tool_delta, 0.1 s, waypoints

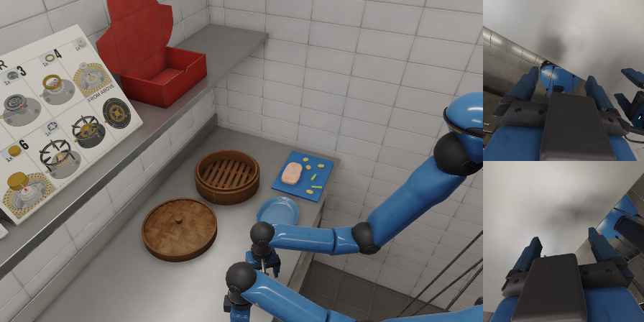R 58 1081 687, 1 100 0, 97 -1 24, 94. L -6 994 484, 0 100 0, 10 0 99, 94. Base. Camera 1155, 0 64 77, 100 1 0

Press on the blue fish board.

R500500500 L500500500 B512481474
